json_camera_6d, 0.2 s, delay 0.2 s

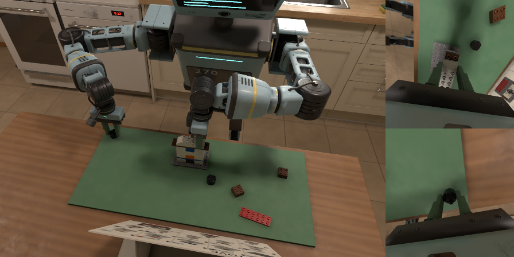R -309 14 1096, -1 69 72, -99 -12 11, 31. L 25 42 952, -2 69 72, -16 71 -68, 34. Base. Camera 843, 1 -69 -72
{"right": {"position": [-0.309, 0.014, 1.096], "rotation": [-0.162, 0.713, -0.682, -0.987, -0.123, 0.106], "gripper": 0.031}, "left": {"position": [0.025, 0.042, 0.952], "rotation": [0.987, 0.128, -0.101, -0.162, 0.712, -0.683], "gripper": 0.034}, "base": [0.000, 0.000, 0.000]}

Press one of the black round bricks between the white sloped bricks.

{"right": {"position": [-0.261, -0.014, 1.040], "rotation": [0.000, 0.723, -0.691, -1.000, -0.005, -0.005], "gripper": 0.016}, "left": {"position": [0.026, 0.039, 0.948], "rotation": [0.987, 0.127, -0.101, -0.162, 0.713, -0.682], "gripper": 0.047}, "base": [0.000, 0.000, 0.000]}
